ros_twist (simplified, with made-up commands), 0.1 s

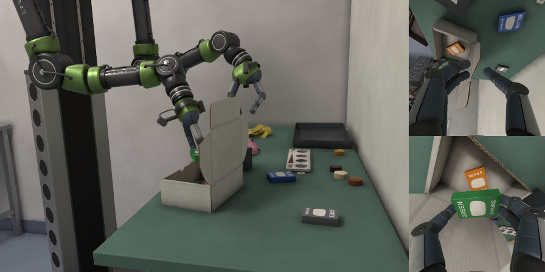R 524 49 128, 16 23 -96, -82 57 0, 73, tips 0 -45 146, 12 45 146, -12 45 147. L 539 232 223, 25 -39 -89, 84 55 -1, 23, tips 0 20 145, 12 -20 147, -12 -20 147. Base. Camera 1206 -639 374, -68 70 -20, 72 69 -4

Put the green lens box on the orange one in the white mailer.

right_twist: {linear: {x: -0.002, y: 0.011, z: -0.046}, angular: {x: 0.00, y: 0.00, z: 0.00}}
right_gripper: {position: 0.058}
right_thumb: {thumb_x: 0.000, thumb_y: 0.000, thumb_z: 0.000}
right_index: {index_x: 0.000, index_y: 0.000, index_z: 0.000}
right_middle: {middle_x: 0.000, middle_y: 0.000, middle_z: 0.000}
left_twist: {linear: {x: 0.000, y: 0.000, z: 0.000}, angular: {x: 0.00, y: 0.00, z: 0.00}}
left_gripper: {position: 0.024}
left_thumb: {thumb_x: 0.000, thumb_y: 0.000, thumb_z: 0.000}
left_index: {index_x: 0.000, index_y: 0.000, index_z: 0.000}
left_middle: {middle_x: 0.000, middle_y: 0.000, middle_z: 0.000}
cmd_vel: {linear: {x: 0.000, y: 0.000}, angular: {z: 0.00}}
